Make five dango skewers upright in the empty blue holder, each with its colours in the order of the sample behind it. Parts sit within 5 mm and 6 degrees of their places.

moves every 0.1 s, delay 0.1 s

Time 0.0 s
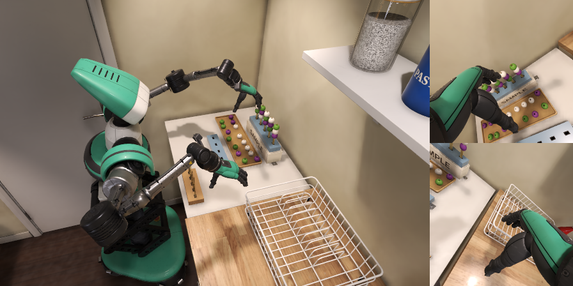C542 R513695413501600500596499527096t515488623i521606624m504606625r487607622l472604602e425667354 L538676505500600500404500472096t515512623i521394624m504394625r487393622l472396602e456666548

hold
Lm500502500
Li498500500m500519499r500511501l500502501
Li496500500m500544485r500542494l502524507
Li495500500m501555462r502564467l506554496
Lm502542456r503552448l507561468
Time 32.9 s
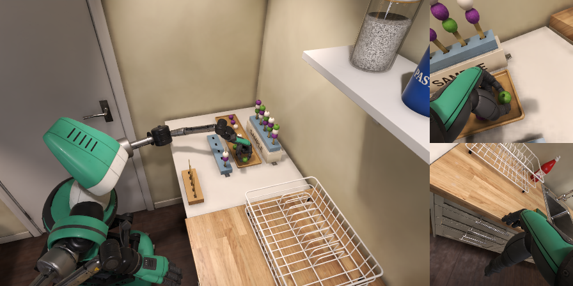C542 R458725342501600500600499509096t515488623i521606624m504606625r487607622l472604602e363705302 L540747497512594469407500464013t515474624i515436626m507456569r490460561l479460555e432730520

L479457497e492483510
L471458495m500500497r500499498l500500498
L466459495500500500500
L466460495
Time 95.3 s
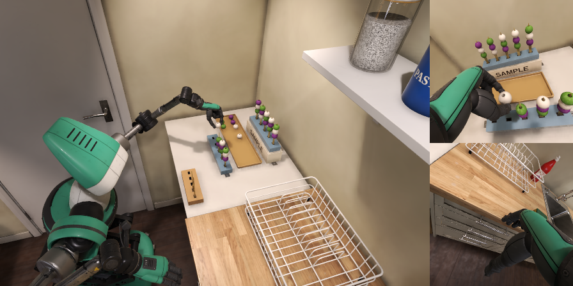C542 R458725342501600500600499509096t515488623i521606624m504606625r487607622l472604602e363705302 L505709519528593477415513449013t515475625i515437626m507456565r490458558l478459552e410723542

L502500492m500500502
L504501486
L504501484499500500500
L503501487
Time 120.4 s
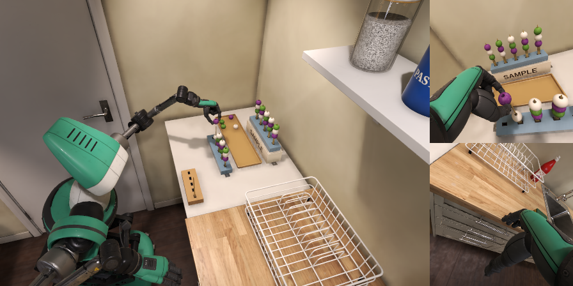C542 R458725342501600500600499509096t515488623i521606624m504606625r487607622l472604602e363705302 L503709527535592481416521450015t515476624i515437626m507456568r490459560l479459554e403725546

L500503497
L500504500
L500506500
L500511500
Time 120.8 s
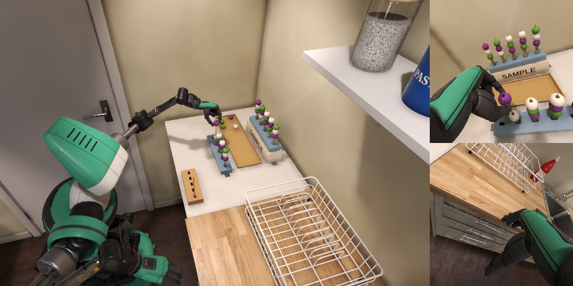C542 R458725342501600500600499509096t515488623i521606624m504606625r487607622l472604602e363705302 L503711526535592481416521450015t515476624i515437626m507456568r490459560l479459554e403725546

L499517500
L499525501
L499530500
L500527500
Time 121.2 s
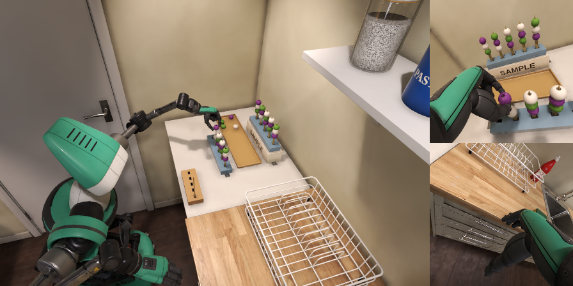C542 R458725342501600500600499509096t515488623i521606624m504606625r487607622l472604602e363705302 L503719526535592481416521450015t515476624i515437626m507456568r490459560l479459554e400728547

L500519500
L500510500
hold
hold
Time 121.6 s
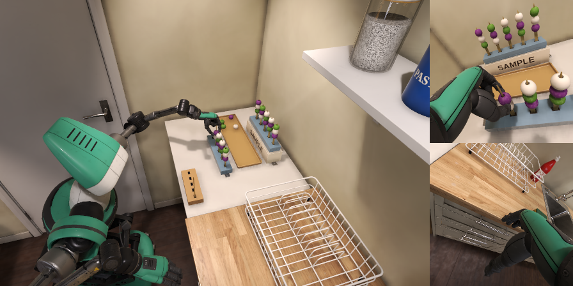C542 R458725342501600500600499509096t515488623i521606624m504606625r487607622l472604602e363705302 L503727526535592481416521450015t515476624i515437626m507456568r490459560l479459554e396730549

hold
L500500500t500497499i501503499
L500501500t501500500i500501500
Lt500501500i500499500
Lt500502500i499498500
L499498500t500502500i500498500
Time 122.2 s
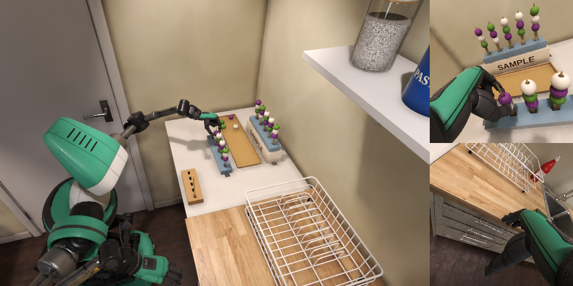C542 R458725342501600500600499509096t515488623i521606624m504606625r487607622l472604602e363705302 L504727526535592481416521450016t516477624i515436626m507456568r490459560l479459554e396730549

L498496502t500503500i500497500
L495495508t500507500i500489500m500500502r500500502l500500502
L492494515500499500500t500509500i500487499l500502503e489494504
L492496526499496501500t500506500
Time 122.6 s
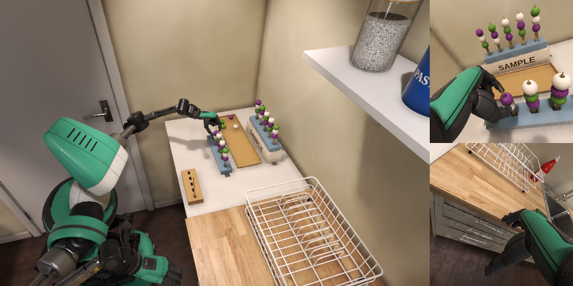C542 R458725342501600500600499509096t515488623i521606624m504606625r487607622l472604602e363705302 L503726527535592481416521450022t515481624i515431626m507456568r490459560l479460555e395730549

L494499535498493502500t500501500m499501504r500500502l501501503
L500507539497488502500m499501504r500500502
L506512539496485503500r500500502
L509514539496483503500m500500502r500500502l500500501
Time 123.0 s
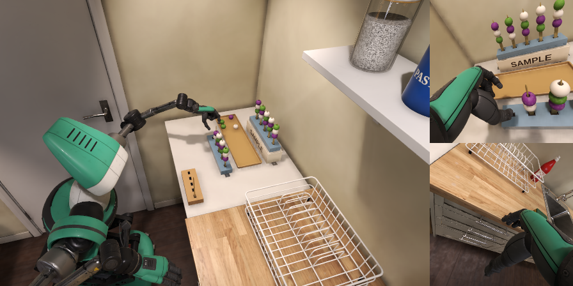C542 R458725342501600500600499509096t515488623i521606624m504606625r487607622l472604602e363705302 L500726540535592482421518441032t515486624i515421625m506457572r490459563l479461558e391728550

L510514539497483503500
L509514539497483504500r500501501
L509514538496483504500r500501501
L510514538496482503500
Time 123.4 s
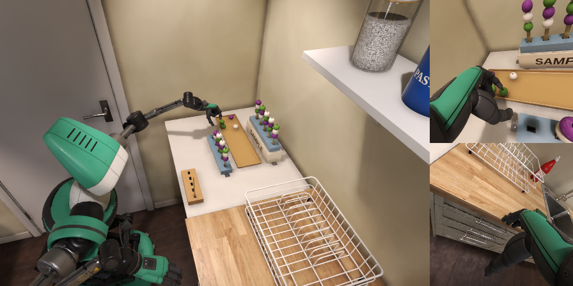C542 R458725342501600500600499509096t515488623i521606624m504606625r487607622l472604602e363706302 L504732557534593485437511423031t515485624i515421625m506457574r490459565l479461559e396729549

L510514538497482503500
L509512535498484503500e518497491
L508510531498487502500e516494492
L506507523498490501500e513496493
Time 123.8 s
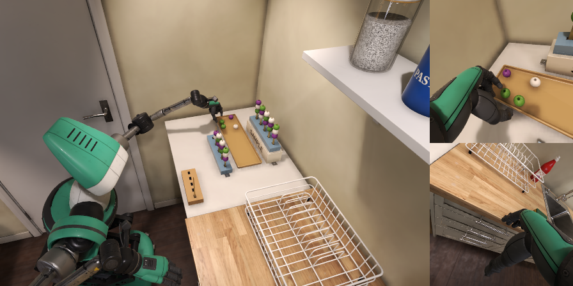C542 R458725342501600500600499509096t515488623i521606624m504606625r487607622l472604602e363705302 L507737571533594487455504411031t515485624i515421625m506457574r490460566l479461559e404729545

L503505514499493501500
L502502506
hold
L500499500
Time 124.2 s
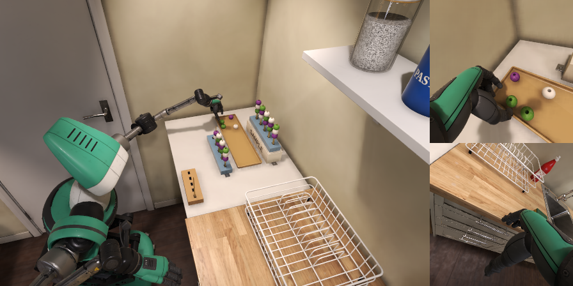C542 R458725342501600500600499509096t515488623i521606624m504606625r487607622l472604602e363706302 L509741579532594489467500406031t515485624i515421625m506457574r490460566l479461559e408728543

hold
L500501500t500497500i500502500
L502506499t500495500i500505500
L504512498
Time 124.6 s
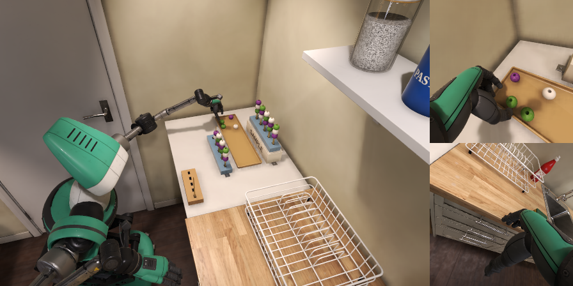C542 R458725342501600500600499509096t515488623i521606624m504606625r487607622l472604602e363706302 L509741580532594490467501406030t515484624i515422625m506457574r490460566l479461559e408728543

L505516498t500496500i500504500
L505518498t500496500i500504500
L503517499t500496500i500504500
L501514499t500496500i500504500
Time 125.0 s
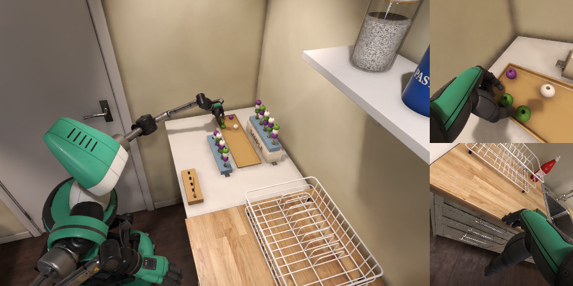C542 R458725342501600500600499509096t515488623i521606624m504606625r487607622l472604602e363706302 L511747579532594490467501406023t516479624i515427625m506457574r490460566l479461559e408730543

L500507500t500496500i500504500
Lt500496500i500504500
Lt499496500
Lt499495500i499504500
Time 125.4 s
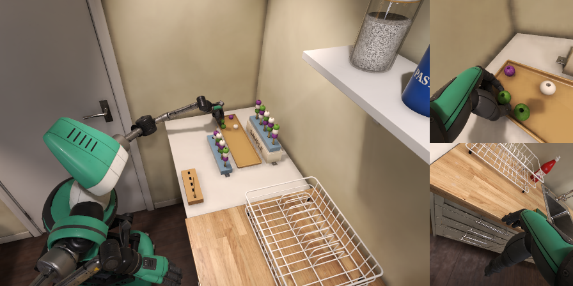C542 R458725342501600500600499509096t515488623i521606624m504606625r487607622l472604602e363706302 L512751579532594490467501406015t516474625i515432625m506457574r490460566l479461559e408732543

Lt500495500
Lt500499500i500501500
Lt500495498i501505498m500500498r500500499l500499499
L500498500t500494498i501507498m500500497r500500497l501500497
